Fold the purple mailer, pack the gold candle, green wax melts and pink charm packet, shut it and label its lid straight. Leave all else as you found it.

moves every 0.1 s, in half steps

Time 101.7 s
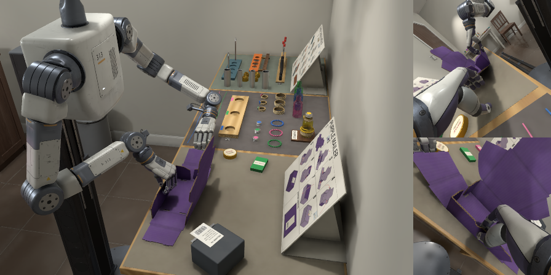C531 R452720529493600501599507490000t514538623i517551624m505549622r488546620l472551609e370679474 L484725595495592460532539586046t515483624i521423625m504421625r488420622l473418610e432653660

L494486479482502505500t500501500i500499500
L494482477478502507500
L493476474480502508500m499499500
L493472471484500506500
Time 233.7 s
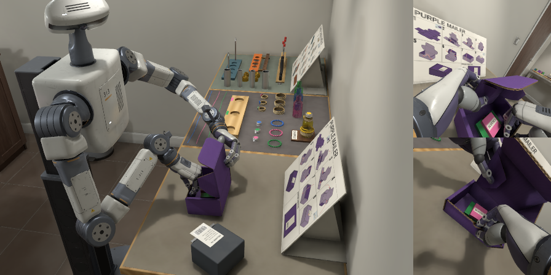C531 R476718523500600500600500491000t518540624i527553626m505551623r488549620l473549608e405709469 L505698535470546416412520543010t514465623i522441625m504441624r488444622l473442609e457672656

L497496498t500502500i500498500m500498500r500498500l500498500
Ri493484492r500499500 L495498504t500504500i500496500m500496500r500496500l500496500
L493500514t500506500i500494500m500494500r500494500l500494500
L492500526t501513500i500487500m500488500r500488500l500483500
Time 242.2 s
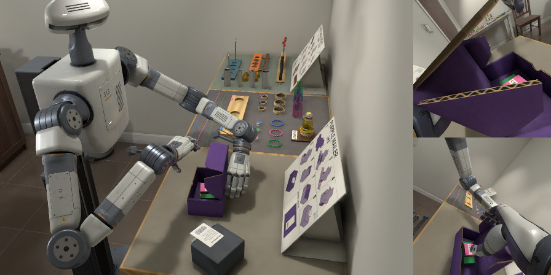C531 R471682519518587545533451581070t515504624i521589626m504589625r487589622l473591608e403684425 L509720520479595476511526596040t515481624i521426625m504426625r488425622l473423610e478679620

R548482457521470494500
R566504455519470496500
R579516454519470496500
R579520454518470495500
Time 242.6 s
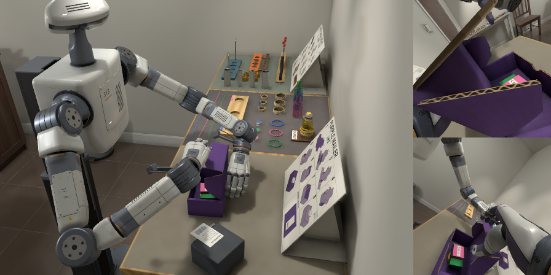C531 R484681510510579561514439578070t515504624i521589626m504589625r487589622l473591609e410686429 L509720520479595476511526596040t515481624i521426625m504426625r488425622l473423610e478679620

R552514469511480498500
R521506487
R501502498
hold
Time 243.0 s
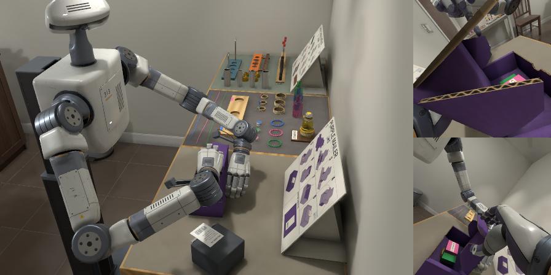C531 R490682506505576565506434575070t515504624i521589626m504589625r487589622l473591609e417687432 L510720520479595476511526596040t515481624i521426625m504426625r488425622l473423610e478679620

R502502501500500500500
R518512505500498500500
R535522509500494500500
R533528512
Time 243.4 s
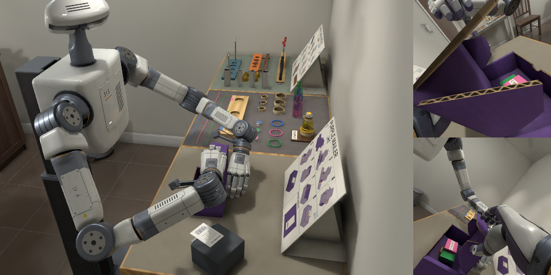C531 R493684506504576565505434575070t515504624i521589626m504589625r487589622l473591609e420687435 L509720520479595476511526596040t515481624i521426625m504426625r488425622l473423610e478679620

R520526513500496500500
R499524512
R486516510
R480514508
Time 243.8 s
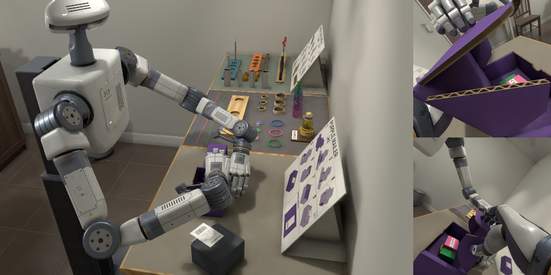C531 R495690509502575566503434575070t515504624i521589626m504589625r487589622l473591609e421689437 L509720520479595476511526596040t515481624i521426625m504426625r488425622l473423610e478679620

R478512507t499501500
R477512506
R476512508
R477510506m499500501
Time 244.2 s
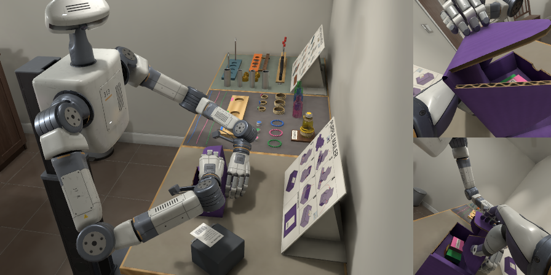C531 R490692510503575566503434575070t514504624i521589626m504590625r487589622l473591609e417691437 L510720520479595476511526596040t515481624i521426625m504426625r488425622l473423610e478679620

R475512505
R476512503
R478512504t501500500
R485508504
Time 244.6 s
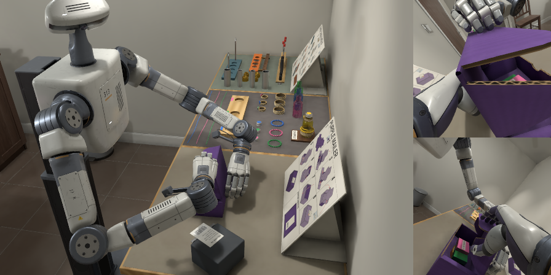C531 R485694511503575566503434575070t514504624i521589626m503590626r487591621l473591609e412692436 L509720520479595476511526596040t515481624i521426625m504426625r488425622l473423610e478679620

Rm501499500
hold
hold
R503486492
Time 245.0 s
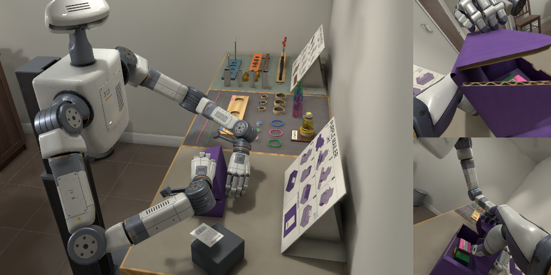C531 R484694512502575566503434575070t515504624i521589626m504590626r487591621l473591609e411692436 L509720520479595476511526596040t515481624i521426625m504426625r488425622l473423610e478679620

R506470487497502501500r501498501
R509462487492510502500m500500499
R511464491485518504500
R509470497478522507500r500500499
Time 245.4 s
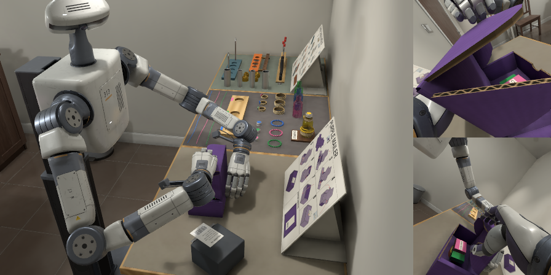C531 R486688509505579561510439579070t515504624i521589626m504589625r488589622l473591609e413688432 L510720520479595476511526596040t515481624i521426625m504426625r488425622l473423610e478679620

R509476501476526508500r499501499
R509480501474528507500
R511482502474528507500
R511482502476530508500
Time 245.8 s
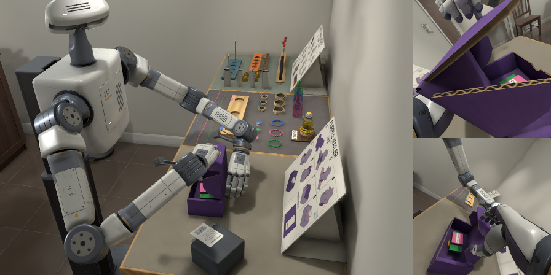C531 R488684508510589545526454585070t515504624i521589626m504589625r487590621l473591609e415681426 L510720520479595476511526596040t515481624i521426625m504426625r488425622l473423610e478679620

R511480505476530508500
R511482505474528509500
R513484509476528511500
R516488516476530511500
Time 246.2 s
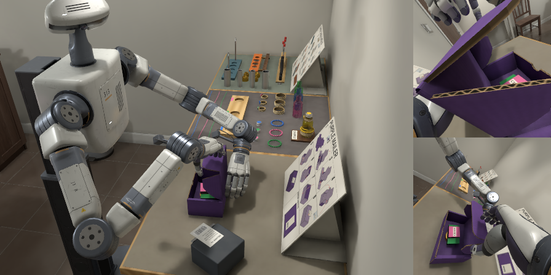C531 R491680509511597523550474583070t515504624i521589626m504589625r487590621l473591609e423676425 L509720520479595476511526596040t515481624i521426625m504426625r488425622l473423610e478679620

R521492523478530512500
R526496529480530516500
R527500535482530517500
R528502538482530517500
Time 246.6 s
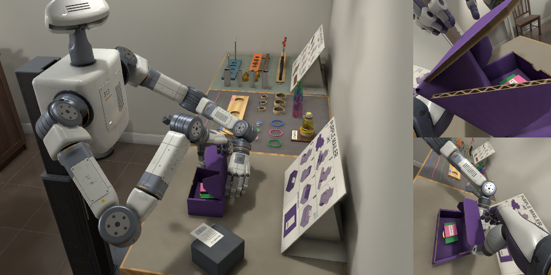C531 R496680514504600506569493572070t515504624i521589626m504590625r487590621l473591609e438673433 L509720520479595476511526596040t515481624i521426625m504426625r488425622l473423610e478679620

R528504538482530517500
R521512533479526520500
R513522528480520523500
R498528521
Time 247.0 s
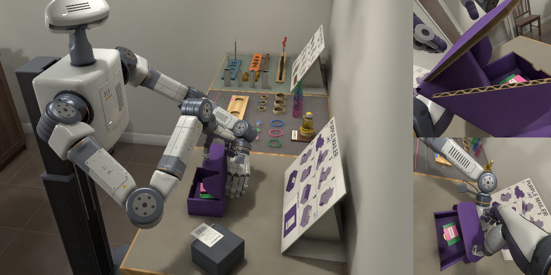C531 R500682520489599493581514557070t515504624i521589626m504590625r487590621l473591609e451669445 L510720520479595476511526596040t515481624i521426625m504426625r488425622l473423610e478679620

R483530515500504500500
R467530509510500485500
R459530504517496475500
R457532503522494471500
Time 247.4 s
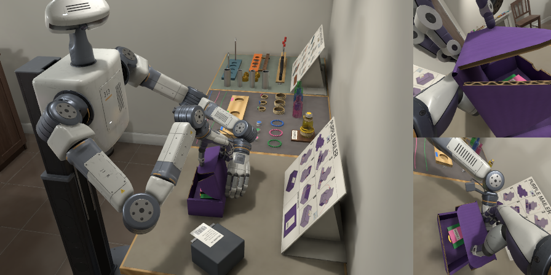C531 R495688523496600497582504557071t515504624i521590626m504590625r487590621l473591609e445675443 L510720520479595476511526596040t515481624i521426625m504426625r488425622l473423610e478679620

R460534502523494469500
R466536501522492471500
R468538501522488474500i500499500
R473536501521486476500
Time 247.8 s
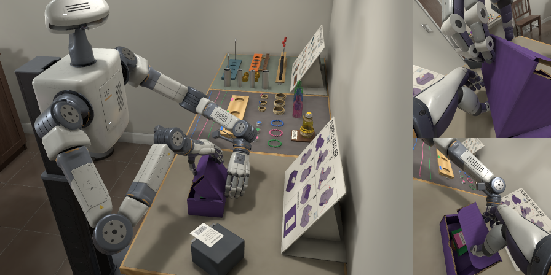C531 R488695524517598514577478560071t515504624i521590625m504590625r487590621l473591609e426684434 L509720520479595476511526596040t515481624i521426625m504426625r488425622l473423610e478679620

R478534500519486479500t500501501
R488524499512490486500t499502501
Ri501499500
Rt499501500r500496500l500497501
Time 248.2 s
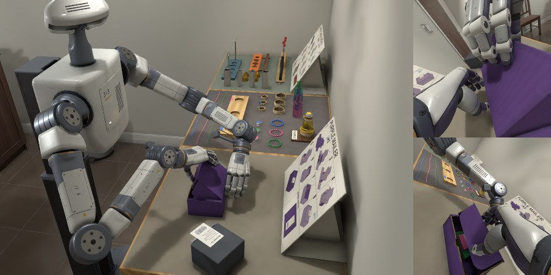C531 R485699525526594524570465563070t515504625i521590625m504590625r487590621l473591609e415685430 L509720520479595476511526596040t515481624i521426625m504426625r488425622l473423610e478679620

Rt500504500i500497500m500498500r500494500l500495501
Rt500507500i500496500
R500506500501496498500
R497516501503488495500m500498500r500498500l500499500
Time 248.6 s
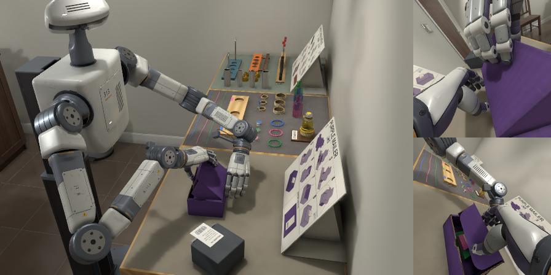C531 R485700525526593524569464563066t516507625i521588625m504588625r487584621l473586610e414685430 L509720520479595476511526596040t515481624i521426625m504426625r488425622l473423610e478679620

R494524501507482493500t500505499i500495500m500498500r500498500l500498500
R493528500507484493500t499503499i500497500
R493530500506488494500t499501500
R493530500t499500500i501498500
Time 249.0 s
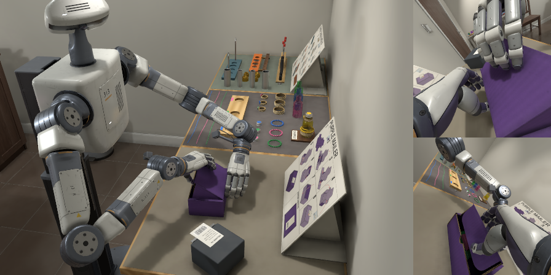C531 R484704525528591532560458568064t516508624i520587625m504586625r487583621l473584610e410683426 L509720520479595476511526596040t515481624i521426625m504426625r488425622l473423610e478679620

R496526499501496498500t499499500i501499500
R498516499m500501500
Rt498499500
Ri500500501
hold
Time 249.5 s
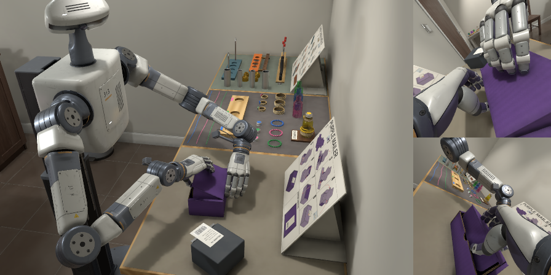C531 R483707525528590533558456568065t517507624i521588625m504587625r487583621l473584610e409683425 L509720520479595476511526596040t515481624i521426625m504426625r488425622l473423610e478679620

R499504502496504502500
R492504504489512509500
R487504506483518518500t499498500
R487506508479522520500
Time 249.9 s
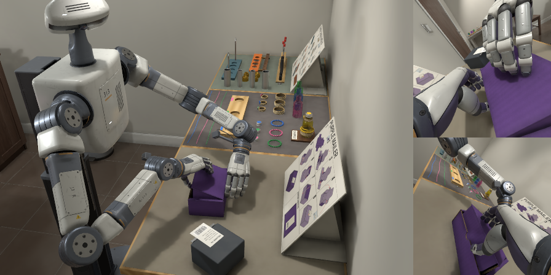C531 R481708526525594526566465566067t515506625i521589626m504587625r487583621l473584610e409687429 L509720520479595476511526596040t515481624i521426625m504426625r488425622l473423610e478679620

R487508508478520522500t500498500i500501500m500502501r500507500l500503500
R490510508479516524500l500508499
R493514507479510524500m500502500
R496520507478506526500
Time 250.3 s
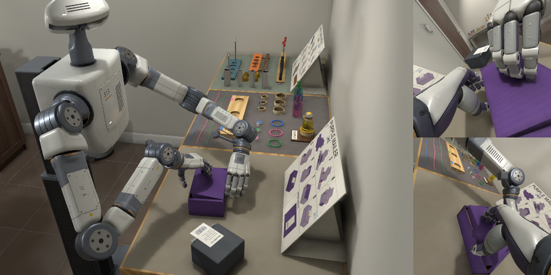C531 R479710527511599509578486561070t515504625i521590625m504589625r487589621l473591609e417691438 L509720520479595476511526596040t515481624i521426625m504426625r488425622l473423610e478679620

R497520505480502523500
R499512502488500514500
Rm500499500
hold
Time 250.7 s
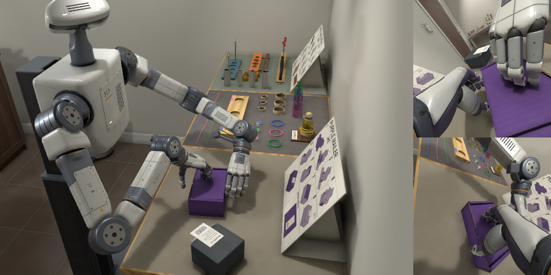C531 R478712527500600500579500561071t515504625i521590626m504590625r487589621l473592608e423691442 L510720520479595476511526596040t515481624i521426625m504426625r488425622l473423610e478679620

hold
R500474500t500509500i500491500m500490501r500490500l500488501 L511484505500494500500t500491500i500509500m500510500r500510500l500508500
R502448497500502500500t500512500i500489500m500487501r500487500l500486501 L521468512500488500500t500497500i500501500m500501500r500506500l500506500
R510444485500514500500i500489500m500488500r500488500l500487500 L519452525t500491499i500504499m500502499r500506500l500506500
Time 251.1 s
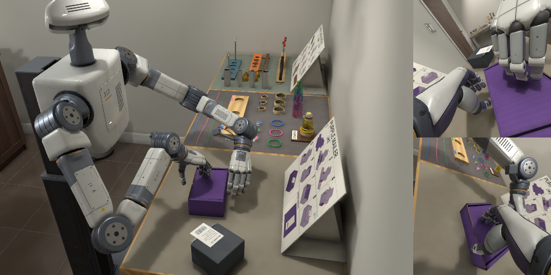C531 R478707526500600500580500560057t515511625i521583626m504583626r487582621l473581610e426690442 L512717521480595475507526596030t515476624i521431625m504431626r488431622l472429610e478678621

R515458469500526500500t500510500i500488500m500488500r500488500l499490500 L508446539500496500500t500496500i500505500m500505500r500505500l500505500
R520474458500534500500t500510500i500489500m500489500r500495500l499496500 L496446545502500497500i500504500m500505500
R522484452500538500500t500509500i500494500m500495500r500495500l500495500e499492490 L483452547507502493500t499498500i500503500m500505500e500466550
R521488454500540500500t500503500i500496500m500496500r500497500 L464468543516504487500t500499500m500501500
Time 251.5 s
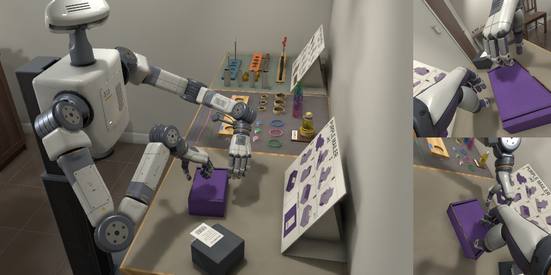C531 R482701518500600500591500541033t515522625i521570626m504570626r487572621l472573609e427689441 L511706530484596477507524597023t515472624i521434625m504434625r488436622l473433610e478672630

R521488454499538497500m500499500 L447484539524506482500t500492498i500504499m500502499
R513492456497538493500t500504499i500495499m500497499 L438492538526508479500t500499500i500500501m500501500
R504496457496536488500t500501500i500499500m500499500 L442494533523506479500t500493498i500503499m500503499
R497498462495534482500t500502500 L464496522516504487500t500502500i500499500m501500500
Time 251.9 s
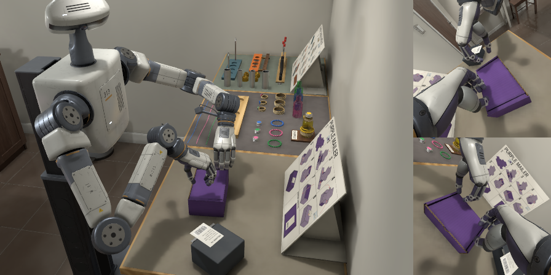C531 R485699509504600499599496514027t515525624i521567625m504568625r487569621l473571609e425689440 L500703538497600494513506599017t515468623i521435625m504436625r488436622l473434610e477666639

R491500463494532479500 Lt500495499i500503499m500502500
R486502467491530477500 Lt500502501i500499501m500499500
R484506470491528474500 L501502498t500495500i500502500m500501500
R482506473492526473500 Lt501491498i500505499m500503499
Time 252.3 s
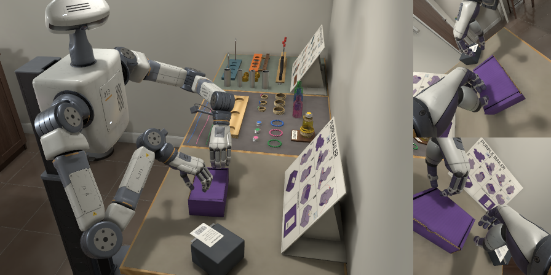C531 R483699501520598491597479492028t515525624i521568626m504568625r487569621l473571609e417692439 L499703540500600498514502599014t515466623i521437625m504437625r488436622l473434610e477665640

R479506474492526473500 Lt500501500i501500500m500501500
R477506473490528472500e468510498 Lt499507502i500498501m500499501
R480506472489526473500 Lt499509502i500497501
R482506473491526474500e464516507
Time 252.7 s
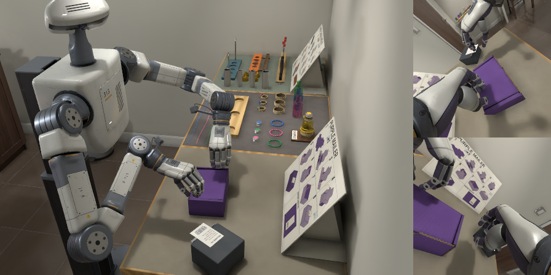C531 R478700495536591479588459476028t515525624i521568626m504568625r487569621l473571609e410694438 L499703540499600498514503599016t515468624i521437625m504437625r488436622l473434610e477665640

R482508473492526473500e445530521
R482508473490528472500e431536531
R482506473490528472500e427534538
R482506473490526472500e427528538
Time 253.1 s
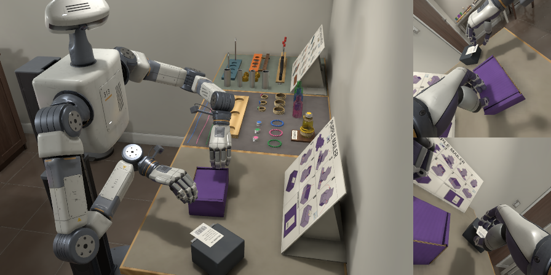C531 R475701489548580465572441463028t515525624i521568626m504568625r487569621l473571609e397701444 L499703540499600497514503599018t515470624i521437625m504437626r488436622l473434610e477665640

R482510473490526472500e428524539
R486514471490526472500e430520540
R491520470488524471500e447512529
R504538469484516473500e477500506
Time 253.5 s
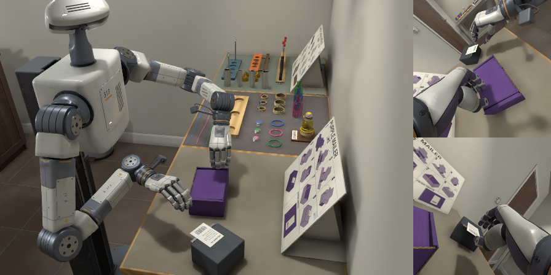C531 R472703483554568451553427457028t515525624i521568626m504568625r487569621l473571609e383705452 L499703540499600498514503599018t515470624i521437625m504437626r488436622l473434610e477665640

R518554469482508476500e499494490
R529550467488504485500
R534534467
R532516471
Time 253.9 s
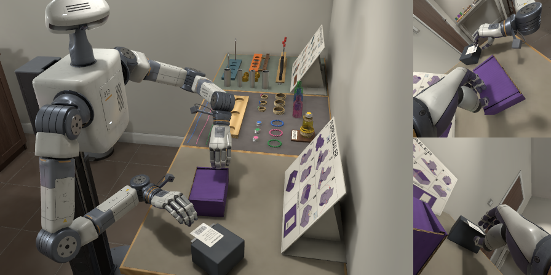C531 R476712476560555442539416462028t515525624i521568626m504568625r487569621l473571609e384703449 L499703540499600498514502599018t515470624i521437625m504437626r488436622l473434610e477665640

R525506476500500500500
R523502477
R522500478
R513500487
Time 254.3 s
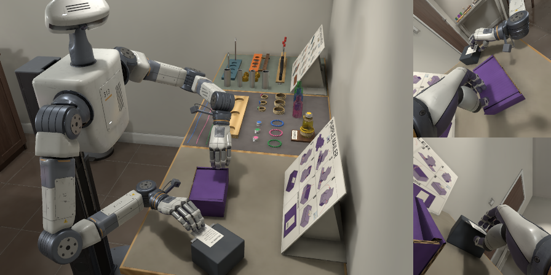C531 R482713470560555442539416462028t515525624i521568626m504568625r487569621l473571609e386702447 L499703540499600498514502599018t515470624i521437625m504437626r488436622l473434610e477665640

hold
hold
hold
Rt500505500i500494500m500495500r500495500l500495500
R500498500
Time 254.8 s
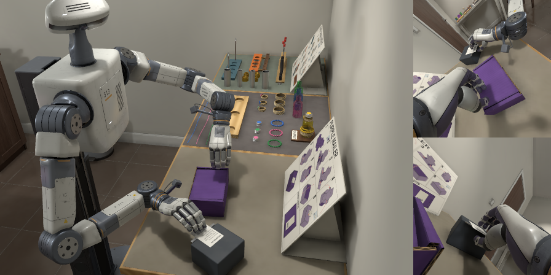C531 R483713470560555442539416462023t516527625i521565626m504566626r487567621l473569609e386702447 L499703540499600498514503599018t515470624i521437625m504437626r488436622l473434610e477665640

Rt499505500i500494500m500494500r500495500l500495500
Rt499505500i500494500m500494500r500495500l500495500
Ri500494500m500494500r500495500l500495500
Rt500505500i500494500m500494500r500495500l500495500
